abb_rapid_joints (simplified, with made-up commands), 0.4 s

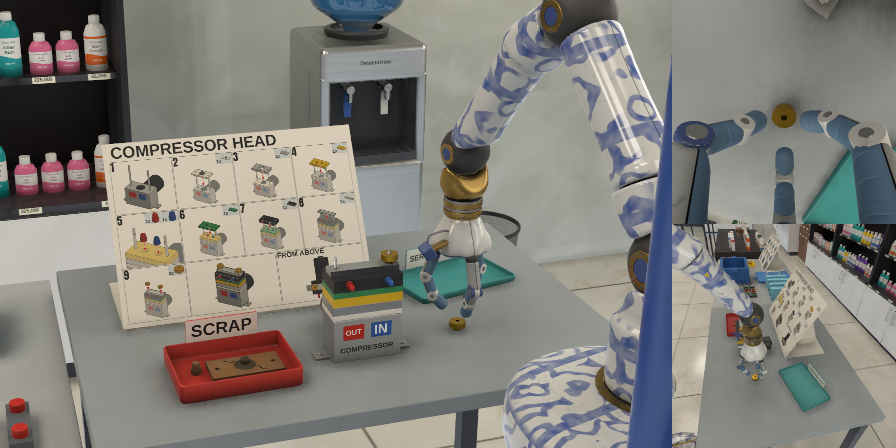R joints 6 34 3 110 -4 36 13, 498 -32 47, 0 -1 -100, 97 -23 0, 35, tips 0 -26 146, 22 12 146, -22 13 147. Torso joints 539. Base. Camera -753 1001 797, 79 -50 -36, -54 -84 1
MoveAbsJ [6.2,33.9,3.0,110.0,-3.7,36.0,12.8], v10, fine, tool0;
g_MoveTo 35.3;
Set_thumb [0.0,-26.1,146.3];
Set_index [22.0,12.1,146.0];
Set_middle [-22.0,13.3,146.5];
Set_torso [539.0];
Set_base [0.0,0.0,0.0];

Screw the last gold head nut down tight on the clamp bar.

MoveAbsJ [6.8,37.1,3.2,110.0,-3.7,32.8,11.9], v60, fine, tool0;
g_MoveTo 35.1;
Set_thumb [0.0,-25.5,146.3];
Set_index [21.9,11.5,146.1];
Set_middle [-21.5,13.6,146.5];
Set_base [0.0,0.1,0.0];
